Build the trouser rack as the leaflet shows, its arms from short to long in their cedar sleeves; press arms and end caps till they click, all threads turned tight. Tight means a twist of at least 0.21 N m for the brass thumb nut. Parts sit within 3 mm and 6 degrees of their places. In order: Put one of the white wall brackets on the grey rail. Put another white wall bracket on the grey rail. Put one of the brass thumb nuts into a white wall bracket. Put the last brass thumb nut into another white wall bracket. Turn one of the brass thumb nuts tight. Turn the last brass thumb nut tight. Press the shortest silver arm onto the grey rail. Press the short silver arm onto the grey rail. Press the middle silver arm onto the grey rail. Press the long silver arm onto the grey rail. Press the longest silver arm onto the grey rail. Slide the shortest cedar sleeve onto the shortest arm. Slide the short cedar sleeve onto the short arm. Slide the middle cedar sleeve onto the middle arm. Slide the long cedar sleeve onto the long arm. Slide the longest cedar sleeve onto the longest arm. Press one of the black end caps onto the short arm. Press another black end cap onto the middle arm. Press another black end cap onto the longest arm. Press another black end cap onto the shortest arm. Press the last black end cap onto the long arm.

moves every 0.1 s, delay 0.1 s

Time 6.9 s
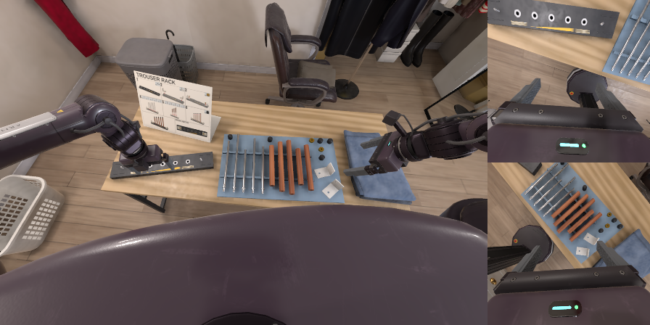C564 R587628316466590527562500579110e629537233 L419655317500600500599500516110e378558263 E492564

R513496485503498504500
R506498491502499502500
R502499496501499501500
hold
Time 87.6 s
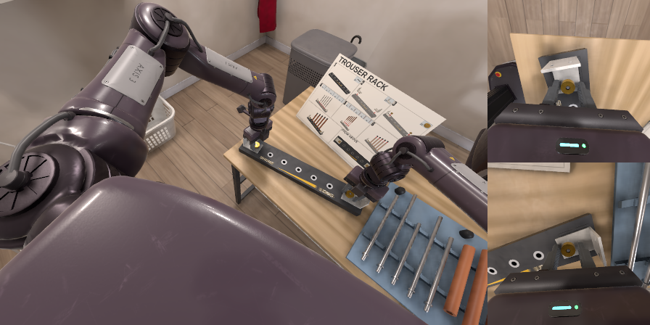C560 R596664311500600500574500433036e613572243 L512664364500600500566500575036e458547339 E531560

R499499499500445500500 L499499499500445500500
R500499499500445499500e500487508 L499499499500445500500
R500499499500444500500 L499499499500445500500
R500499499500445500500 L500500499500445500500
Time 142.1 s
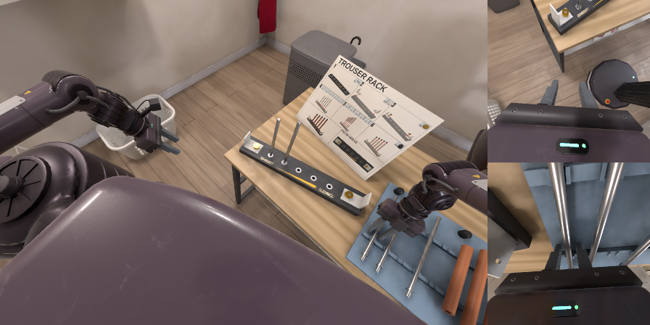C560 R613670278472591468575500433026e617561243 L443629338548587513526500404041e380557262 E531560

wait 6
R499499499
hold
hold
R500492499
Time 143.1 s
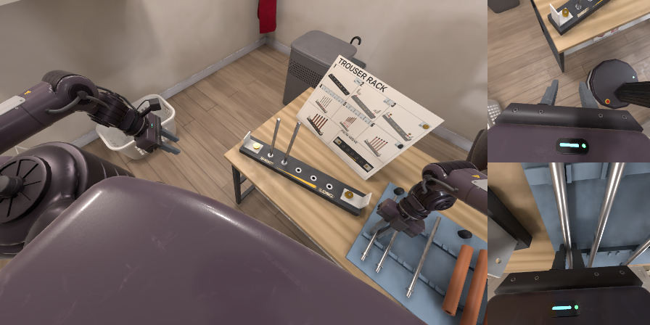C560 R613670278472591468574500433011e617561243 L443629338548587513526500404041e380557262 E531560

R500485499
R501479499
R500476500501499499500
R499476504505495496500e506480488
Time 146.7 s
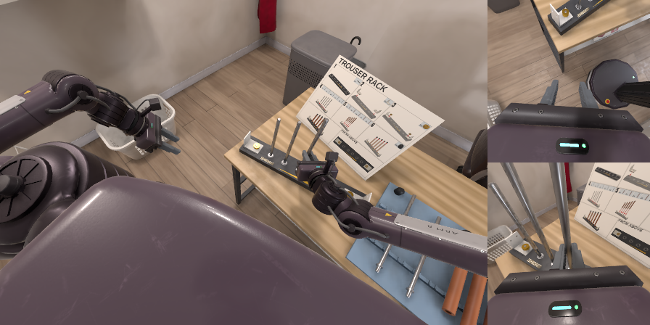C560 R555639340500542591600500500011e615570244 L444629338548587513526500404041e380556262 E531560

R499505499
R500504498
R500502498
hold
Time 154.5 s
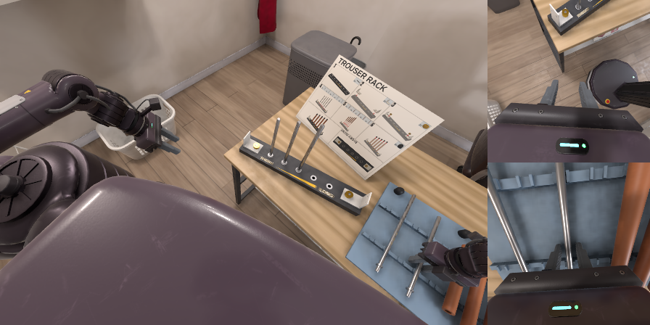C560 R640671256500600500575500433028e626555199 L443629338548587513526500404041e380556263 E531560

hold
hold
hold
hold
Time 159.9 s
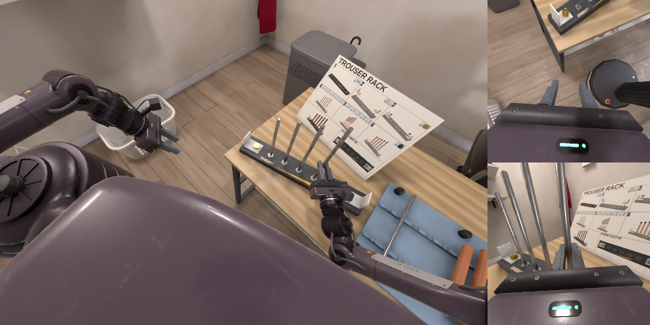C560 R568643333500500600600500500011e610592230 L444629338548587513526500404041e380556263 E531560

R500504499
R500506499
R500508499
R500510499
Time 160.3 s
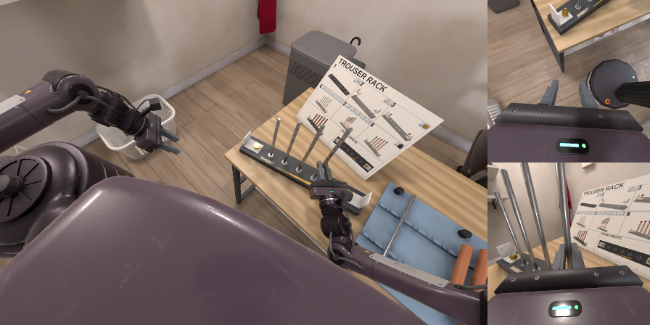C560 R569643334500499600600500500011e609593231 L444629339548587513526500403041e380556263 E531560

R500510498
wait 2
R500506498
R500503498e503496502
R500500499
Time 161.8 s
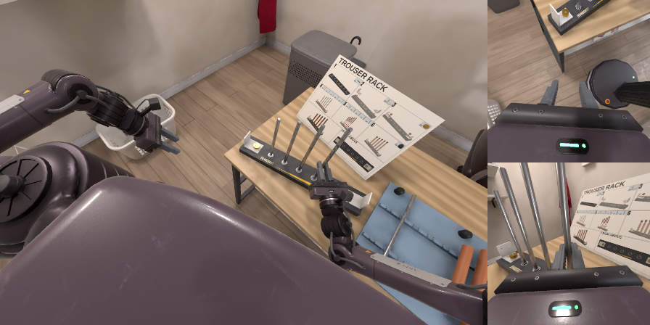C560 R568643333500500600600500500011e609592230 L444629338548587513526500404041e380556262 E531560

hold
hold
hold
hold
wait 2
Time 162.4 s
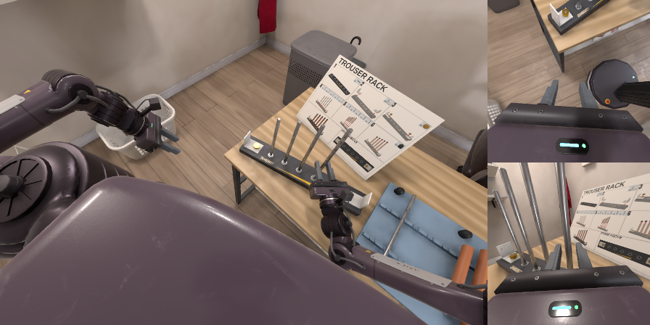C560 R568643334500500600600500500028e609592230 L444629338548587513526500404041e380556263 E531560

R500500492
R500500484
R500500477
R501500473498500500500e507498478
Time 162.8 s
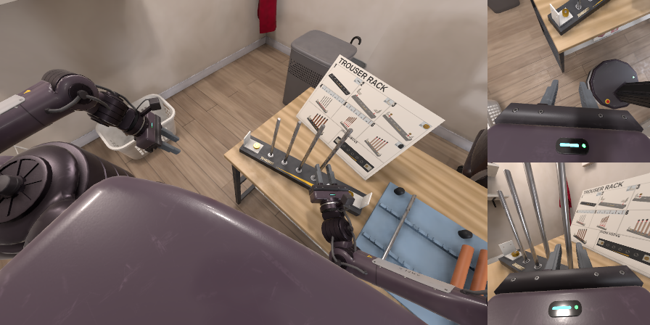C560 R569643329500501600600500500028e610592228 L444629338548587513526499403041e380556262 E531560

R504503471492498500500
R509506469486497500500
R516509469482495499500
R520510469481494499500e521462460
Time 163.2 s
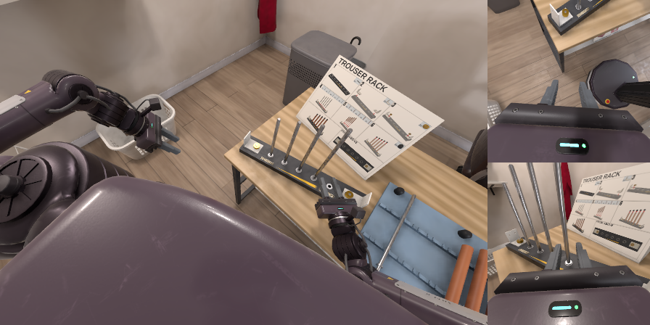C560 R571646317497516599600500503028e616586218 L444629338548587513526500403041e380556263 E531560

R521508471482494499500
R521507475483494499500
R521506480484494499500
R521505483485494499500
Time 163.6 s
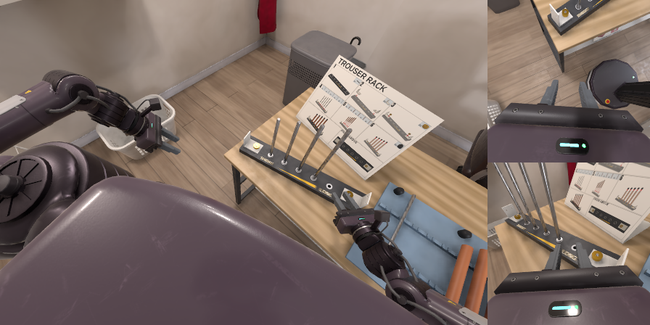C560 R581650305489542590599499512028e624570203 L444629339548587513526500403041e380556263 E531560

R521504484485495498500
R521504484485496498500
R522503485485498498500
R524502485484501497500
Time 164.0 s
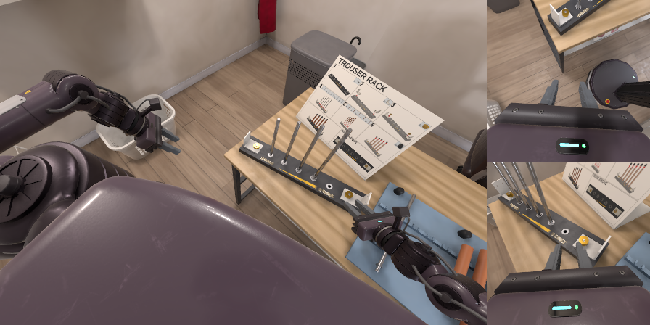C560 R591652298485564576598500519028e625558192 L444629339548587513526500403041e380556263 E531560

R524502486483503497500
R524502487483504498500
R525502486483506498500
R524501486482507498500e504492511
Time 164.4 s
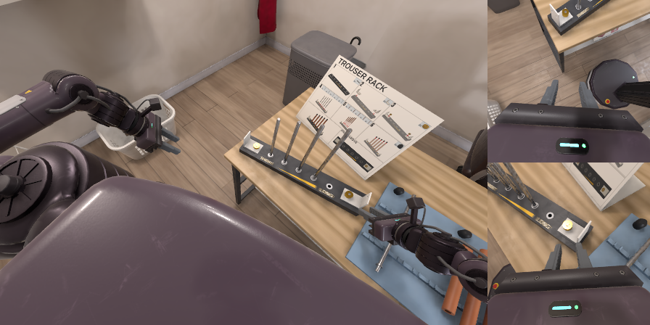C560 R601652293492579560599500514028e625555190 L444629339548587513526500404041e380556263 E531560

R524500487481509499500e505493518
R525499487480512499500e506493523
R523499485479514500500e505494530
R522499485478516502500e505493535
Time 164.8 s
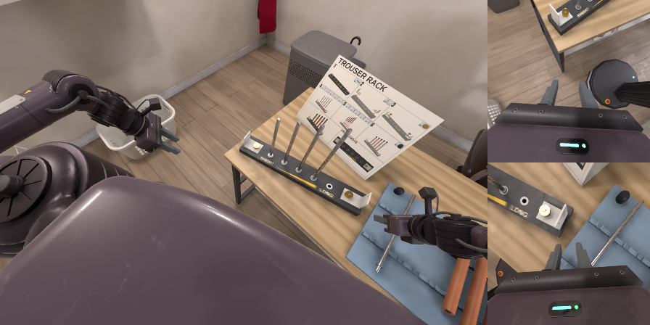C560 R613652286501595532600500495028e627551199 L444629339548587513526500404041e380556263 E531560

R520499484477519504500
R517499483477521505500
R512501481477522507500
R508503481478522509500e498500540
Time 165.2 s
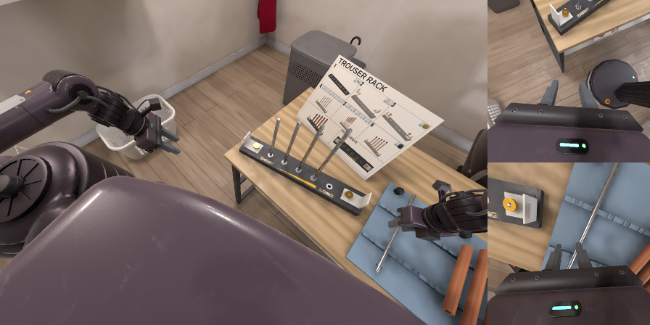C560 R621652279499600498593501464028e627550214 L443629338548587513526500404041e380556263 E531560

R503505482480521510500e496502537
R501506484482519510500e494501536
R499509486485515510500e492503532
R498508491489511508500e493505526 Le501500502
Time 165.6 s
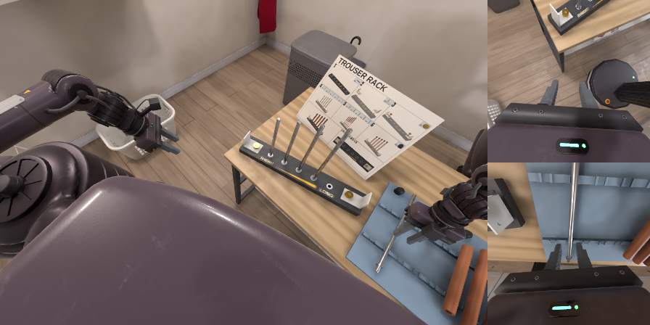C560 R622654273482595475581500441028e625550225 L443629338548587513526500404041e380556262 E531560

R498506494493507505500e494506519
R498505497497504503500
R499504498499502502500
hold
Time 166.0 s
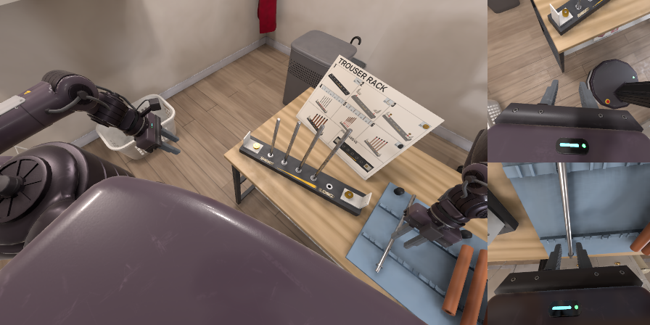C560 R621657271472591469575500433028e623552233 L443629338548587513526500404041e380556262 E531560

hold
hold
R500506498499499500500
R501513497
R501521498
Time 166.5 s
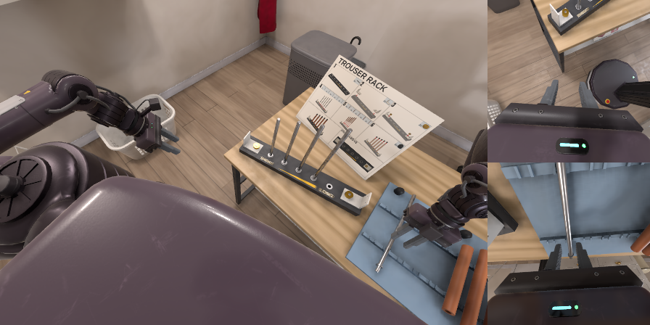C560 R622659270472590468575500434028e622554235 L443629338548587513526500404041e380556262 E531560

R500525498
R499521499
R500513499
R500506499
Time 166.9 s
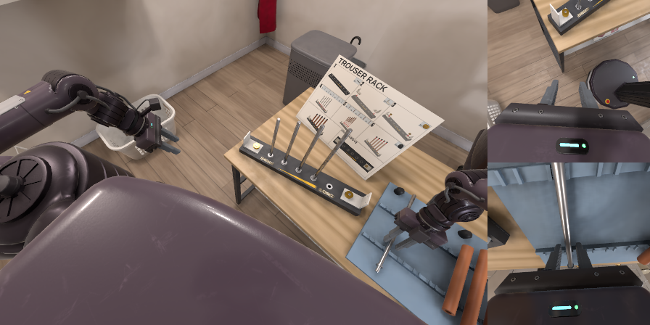C560 R622669270472590468575500434028e620560238 L443629338548587513526500404041e380556262 E531560

R500502499
hold
R500499499500500500472
hold
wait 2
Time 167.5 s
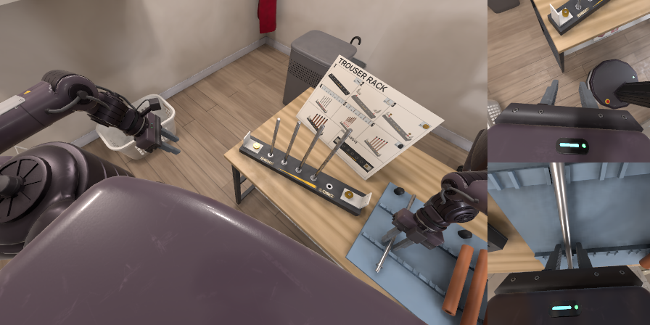C560 R622670270472590468575500434028e620560238 L443629338548587513526500404041e380556262 E531560

hold
hold
hold
hold
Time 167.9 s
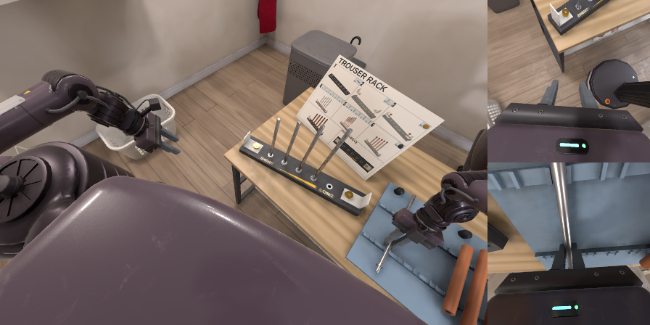C560 R622670270472590468575500434011e620560238 L443629338548587513526500403041e380556262 E531560

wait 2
R500493498
R500485499
R500479500501500499500
R500477500502499499500
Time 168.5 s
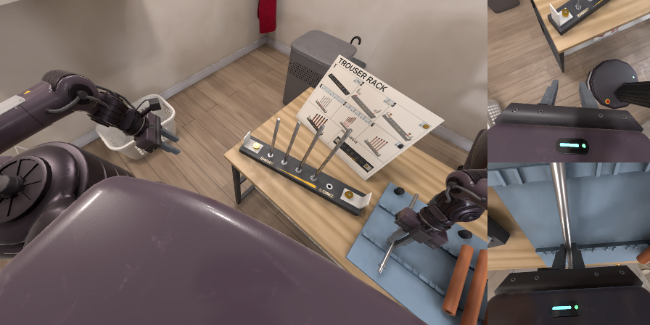C560 R622666270472591468575499434011e620559237 L443629338548587513526500404041e380556262 E531560

R501482502505496496500
R501488505509492492500e508484483
R499491511514489489500
R495492518518486488500
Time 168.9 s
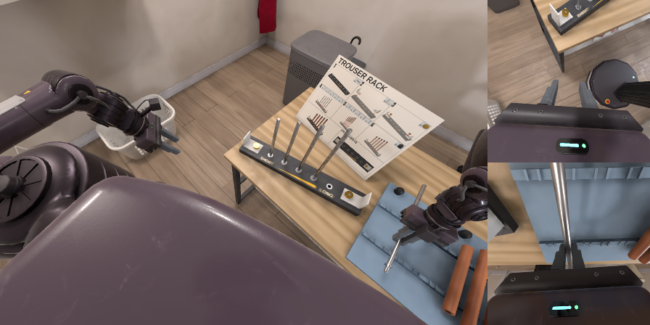C560 R622659272483595475580499441011e624552230 L443629338548587513526500404041e380556262 E531560

R490490523521485488500
R485487527523484488500
R479484529524484489500
R474481531524485491500
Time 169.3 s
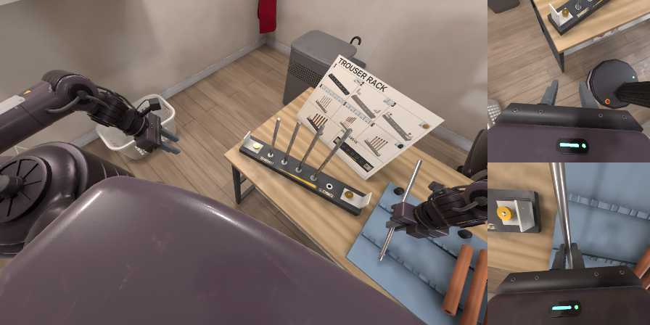C560 R617654283503600506592500461011e627548217 L443629338548587513526500403041e380556262 E531560

R470479533524485492500e501498482
R468478534525486493500e500499484
R468478534525487495500
R469479532523488497500
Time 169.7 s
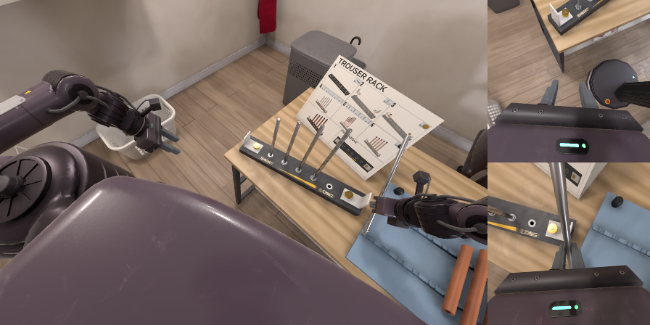C560 R603645298508590544598499482011e627548208 L444629338548587513526500403041e380556263 E531560

R471481530521490498500
R474483528520491499500
R477487525518493499500
R480490522517495499500e500508510
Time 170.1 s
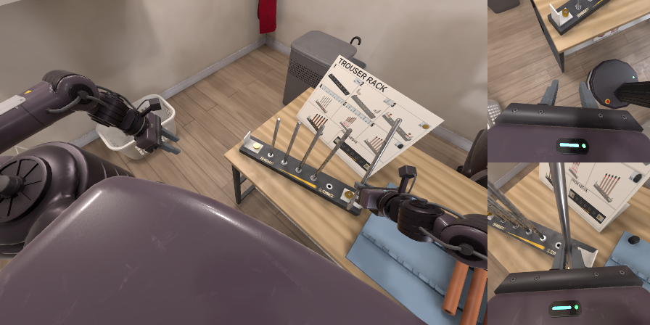C560 R589636313502569572600500498011e627552206 L444629338548587513526500404041e380556263 E531560

R483493520516497500500e500509513
R486496518514498500500e499514513
R490501515513499500500e498519511
R493504511513500500500e496525510
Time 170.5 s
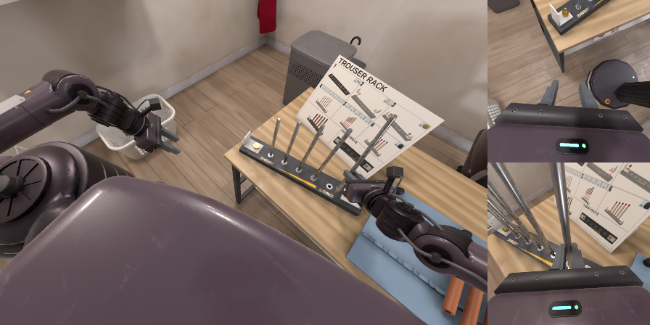C560 R583635321500552585600500500011e627558211 L444629338548587513526500404041e380556263 E531560

R496505506510500500500
R498505502507500500500
R499503500
hold
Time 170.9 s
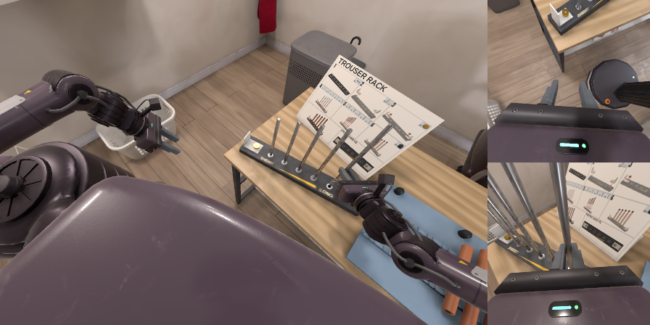C560 R582636323500543590600500500011e625564213 L443629338548587513526500404041e380556263 E531560

R500500499
hold
R500500499
R501502499
R501504499
R501505499
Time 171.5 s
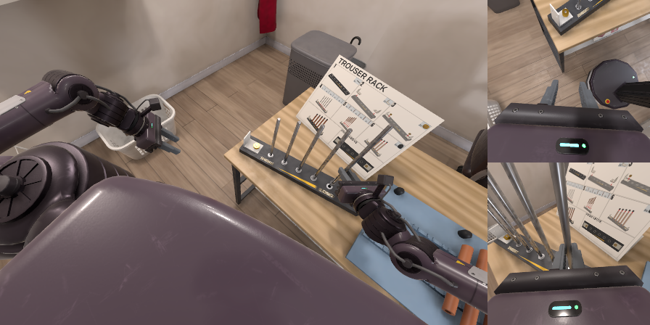C560 R582637323500543590600500500011e625564213 L444629338548587513526500404041e380556263 E531560

R501505498
R501505498
R500505499
R500504499
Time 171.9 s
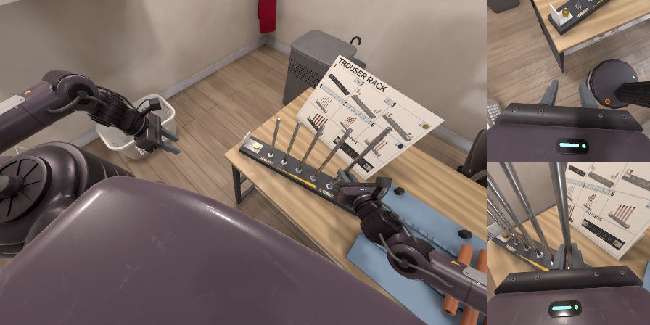C560 R582640323500543590600500500011e625566214 L444629338548587513526500404041e380556263 E531560

R500504499
hold
hold
hold
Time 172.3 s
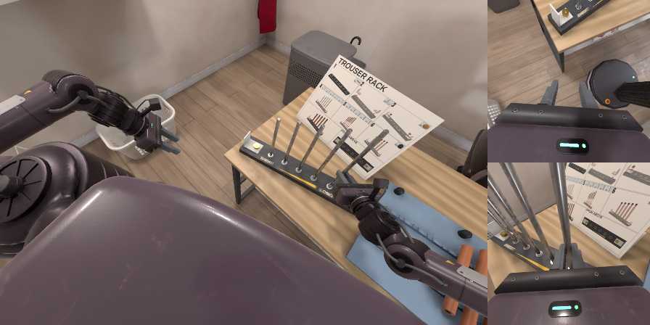C560 R582642323500543590600500500011e625567215 L444629338548587513526500404041e380556263 E531560

R500502499
R500504499
R500505499
R500505498
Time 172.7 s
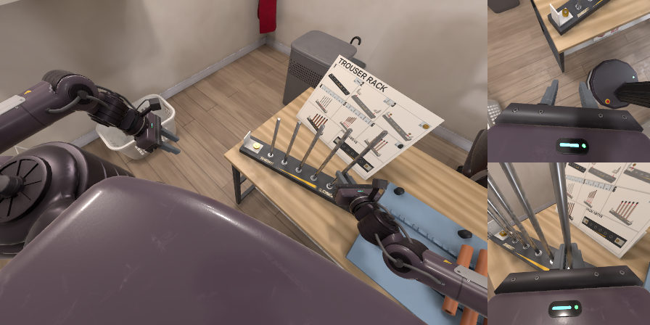C560 R582643323500543590600500500011e624568215 L444629338548587513526500404041e380556263 E531560

R500505498
R501505499
R501505499
R500506498
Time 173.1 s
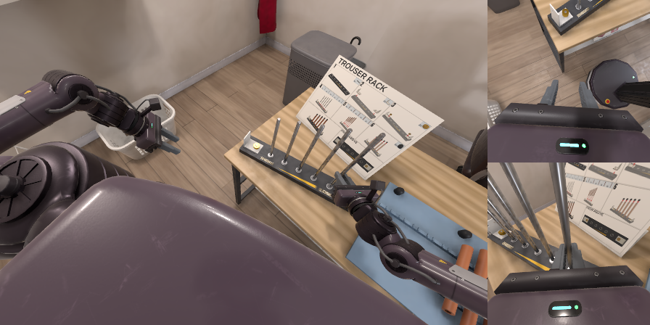C560 R582645323500542591600500500011e624569216 L444629339548587513526500404041e380556263 E531560

R500509499
R500511499
hold
hold
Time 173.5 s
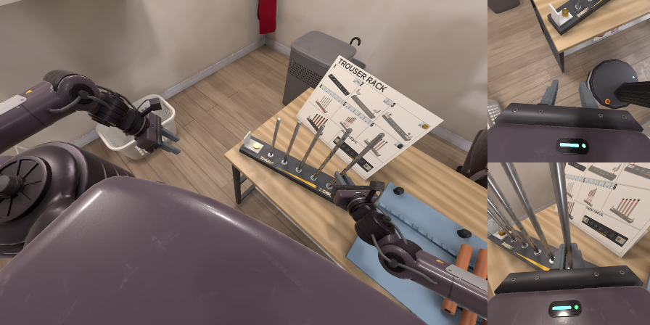C560 R583645324500541591600500500011e624570217 L444629339548587513526500404041e380556264 E531560

R501507498
R501503498
R500500499
R500497499
hold
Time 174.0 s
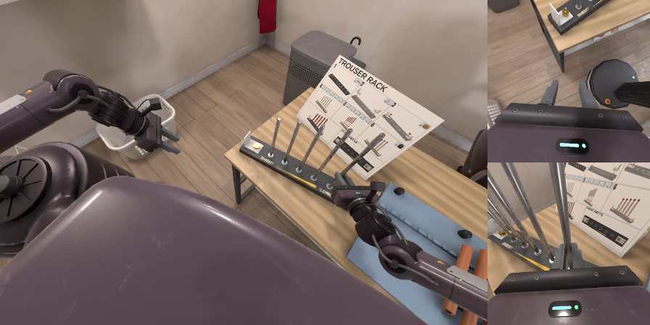C560 R582645323500542591600500500011e624569216 L444629339548587513526499404041e380556263 E531560

R500496499
hold
hold
R500498499e500498504
